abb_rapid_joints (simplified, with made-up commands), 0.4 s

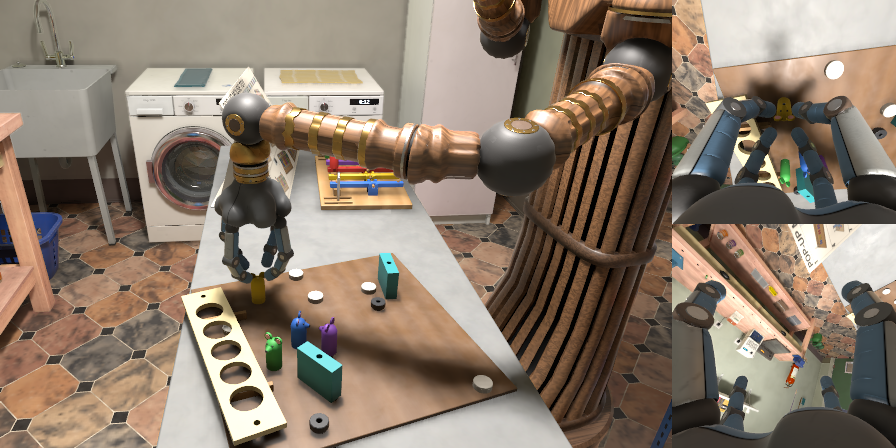R joints -51 115 59 88 -90 -96 -133, 773 -204 614, 57 3 -82, -1 100 3, 195, tips 0 -110 179, 109 0 179, 0 109 179, -109 0 179. L joints 35 81 -85 74 80 -93 83, 821 242 84, -1 0 -100, -71 -71 0, 39, tips 0 30 179, 29 0 179, 0 -29 179, -30 0 179. Torso joints 307. Base. Camera 897 1077 611, -23 -85 -46, -97 25 3
T_ROB_R: MoveAbsJ [-50.5,115.2,58.9,88.4,-89.5,-96.0,-133.4], v10, fine, tool0;
T_ROB_R: g_MoveTo 195.4;
T_ROB_R: Set_thumb [0.0,-109.6,178.9];
T_ROB_R: Set_index [109.4,0.0,179.0];
T_ROB_R: Set_middle [0.0,109.4,179.0];
T_ROB_R: Set_ring [-109.4,0.0,179.0];
T_ROB_L: MoveAbsJ [35.2,81.4,-84.9,73.7,80.2,-92.5,82.9], v10, fine, tool0;
T_ROB_L: g_MoveTo 39.4;
T_ROB_L: Set_thumb [0.0,29.6,178.7];
T_ROB_L: Set_index [29.5,0.0,178.8];
T_ROB_L: Set_middle [-0.3,-29.4,178.7];
T_ROB_L: Set_ring [-29.7,0.0,178.7];
Set_torso [306.7];
Set_base [0.0,0.0,0.0];

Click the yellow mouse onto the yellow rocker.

T_ROB_L: MoveAbsJ [35.4,78.7,-87.3,73.5,77.9,-88.9,82.8], v150, fine, tool0;
T_ROB_L: g_MoveTo 30.1;
T_ROB_L: Set_thumb [0.0,24.6,178.7];
T_ROB_L: Set_index [24.5,0.0,178.8];
T_ROB_L: Set_middle [-0.3,-24.4,178.7];
T_ROB_L: Set_ring [-24.7,0.0,178.7];
Set_base [0.0,-0.2,0.0];
